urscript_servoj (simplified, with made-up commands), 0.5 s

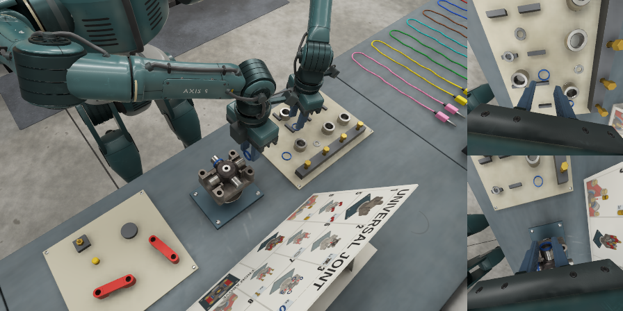R joints 106 -3 -113 72 114 -72 -22, 475 72 134, 1 2 -100, 100 0 1, 26. L joints 104 58 -124 107 -87 65 116, 431 285 49, 0 -4 -100, 94 -35 1, 36. Torso joints 431. Base. Camera 761 -211 716, -43 35 -83, 62 78 1
right: servoj([1.8555, -0.0503, -1.9710, 1.2579, 1.9850, -1.2642, -0.3779])
right: rq_move(195)
left: servoj([1.8167, 1.0047, -2.1594, 1.8639, -1.5162, 1.1408, 2.0182])
left: rq_move(172)
set_torso([0.431])
set_base([0.000, 0.000, 0.0000])

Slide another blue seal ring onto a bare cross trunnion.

right: servoj([1.8422, -0.0575, -1.9817, 1.2474, 1.9775, -1.2653, -0.3787])
right: rq_move(205)
left: servoj([1.7929, 1.0146, -2.1571, 1.8599, -1.5715, 1.1600, 2.1099])
